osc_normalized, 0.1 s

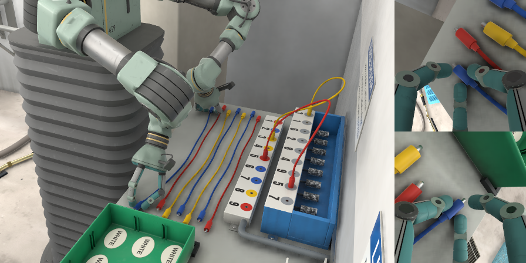R 284 -274 20, -5 -65 -76, -92 -26 29, 23, tips 0 -19 146, 17 10 147, -16 10 146. L 298 299 19, -2 65 -76, 90 -32 -30, 22, tips 0 19 146, 17 -10 147, -16 -9 146. Base. Camera 675 -996 730, -27 81 -52, 94 33 4

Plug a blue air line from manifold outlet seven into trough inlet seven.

[-0.023, 0.009, -0.002, -0.053, 0.025, -0.038, 0.65, 0.000, 0.000, 0.000, 0.000, 0.000, 0.000, 0.000, 0.000, 0.000, -0.010, -0.003, 0.001, 0.062, 0.016, 0.014, 0.64, 0.000, 0.000, 0.000, 0.000, 0.000, 0.000, 0.000, 0.000, 0.000, 0.000, 0.000, 0.000]
